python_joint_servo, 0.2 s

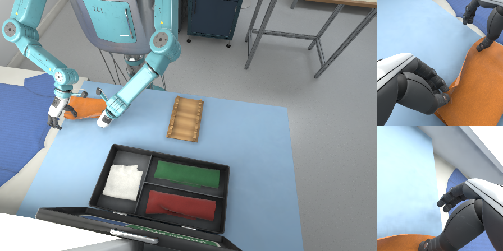R joints 56 26 -81 88 13 -83 97, 535 -160 875, 9 -5 -99, 88 -47 11, 70, tips 15 4 125, 21 89 126, 4 89 125. L joints 77 16 -109 58 122 -42 18, 482 12 883, -60 -38 -70, -79 40 47, 0, tips 15 -44 122, 22 -56 125, 4 -55 124. Torso joints 390. Base. Camera 894 441 1683, -46 -4 -89, -14 99 3
right.servo_j([0.975, 0.447, -1.414, 1.536, 0.220, -1.456, 1.687])
right.gripper.move(0.070)
right.move_thumb(0.015, 0.004, 0.125)
right.move_index(0.021, 0.089, 0.126)
right.move_middle(0.004, 0.089, 0.125)
left.servo_j([1.343, 0.271, -1.899, 1.014, 2.123, -0.742, 0.319])
left.gripper.move(0.000)
left.move_thumb(0.015, -0.044, 0.122)
left.move_index(0.022, -0.056, 0.125)
left.move_middle(0.004, -0.055, 0.124)
torso.move(0.390)
base.move(0.000, 0.000, 0.000)

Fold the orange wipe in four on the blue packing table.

left.servo_j([1.353, 0.287, -1.903, 1.042, 2.118, -0.736, 0.333])
left.move_thumb(0.016, -0.053, 0.118)
left.move_index(0.020, -0.047, 0.121)
left.move_middle(0.004, -0.052, 0.123)
